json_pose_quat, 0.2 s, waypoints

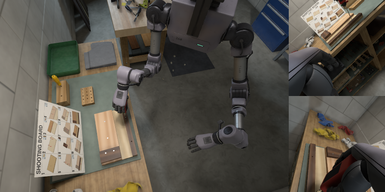R 488 -227 231, 2 1 -100, 99 14 2, 36, tips 15 21 124, 23 71 125, 5 71 125, -13 70 122, -32 65 110. L 488 250 161, 0 0 -100, -47 88 0, 88, tips 15 5 124, 25 -98 126, 5 -98 125, -15 -99 122, -38 -94 107. Base. Camera 831 33 1109, -46 -18 -87, -40 92 2
{"right": {"position": [0.488, -0.227, 0.231], "rotation": [0.003, 0.656, 0.755, 0.011], "gripper": 0.036, "thumb": [0.015, 0.021, 0.124], "index": [0.023, 0.071, 0.125], "middle": [0.005, 0.071, 0.125], "ring": [-0.013, 0.070, 0.122], "little": [-0.032, 0.065, 0.110]}, "left": {"position": [0.488, 0.250, 0.161], "rotation": [0.001, 0.241, -0.971, 0.001], "gripper": 0.088, "thumb": [0.015, 0.005, 0.124], "index": [0.025, -0.098, 0.126], "middle": [0.005, -0.098, 0.125], "ring": [-0.015, -0.099, 0.122], "little": [-0.038, -0.094, 0.107]}, "base": [0.000, 0.000, 0.000]}

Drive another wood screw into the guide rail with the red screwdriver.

{"right": {"position": [0.488, -0.227, 0.227], "rotation": [0.004, 0.656, 0.755, 0.011], "gripper": 0.021, "thumb": [0.018, 0.058, 0.111], "index": [0.021, 0.050, 0.119], "middle": [0.005, 0.057, 0.120], "ring": [-0.013, 0.064, 0.120], "little": [-0.031, 0.066, 0.110]}, "left": {"position": [0.488, 0.249, 0.161], "thumb": [0.015, 0.004, 0.125], "middle": [0.005, -0.098, 0.126], "little": [-0.039, -0.096, 0.106]}}
